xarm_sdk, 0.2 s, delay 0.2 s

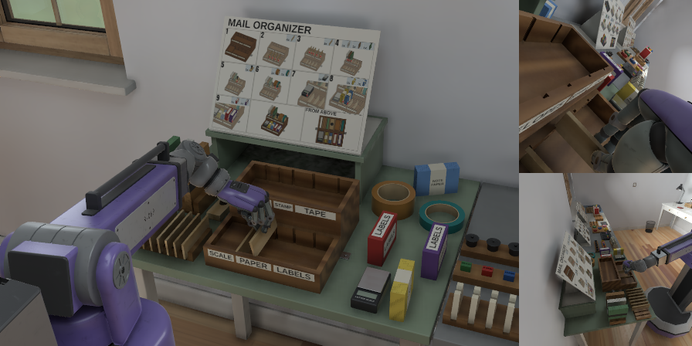R 586 -58 874, 2 -21 -98, 19 -96 21, 3, tips 15 39 122, 23 59 122, 6 55 123, -8 29 66, -17 31 58. Base. Camera -531 -626 1822, 75 38 -54, 41 -91 -7
arm.set_servo_cartesian([585.6, -57.9, 874.1, 167.7, 1.4, 10.9])
arm.set_gripper_position(26)
arm.move_thumb(14.6, 39.2, 122.0)
arm.move_index(23.3, 59.3, 122.2)
arm.move_middle(5.9, 54.9, 123.1)
arm.move_ring(-7.7, 29.4, 65.8)
arm.move_little(-16.5, 31.0, 57.8)
base.move(0.0, 0.0, 0.0)

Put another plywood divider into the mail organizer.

arm.set_servo_cartesian([585.0, -66.4, 861.3, 178.4, -0.6, 11.0])
arm.set_gripper_position(0)
arm.move_thumb(14.4, 45.6, 119.7)
arm.move_index(23.0, 58.2, 122.4)
arm.move_middle(5.4, 49.3, 120.4)
arm.move_ring(-8.0, 29.5, 64.3)
arm.move_little(-15.8, 31.0, 59.2)
base.move(0.1, 0.1, 0.0)
